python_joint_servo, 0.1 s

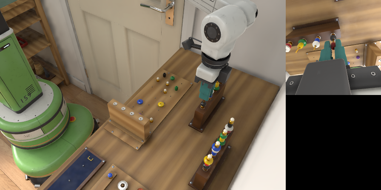R joints -48 74 89 66 -75 -85 -14, 896 112 152, 0 -1 -100, -7 -100 1, 12. Torso joints 572. Base. Camera 1015 -381 688, -38 55 -75, 84 54 -3
arm.servo_j([-0.846, 1.295, 1.552, 1.154, -1.316, -1.476, -0.250])
arm.gripper.move(0.012)
torso.move(0.572)
base.move(0.000, 0.000, 0.000)

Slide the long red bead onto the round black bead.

arm.servo_j([-0.842, 1.265, 1.561, 1.133, -1.292, -1.450, -0.239])
arm.gripper.move(0.000)
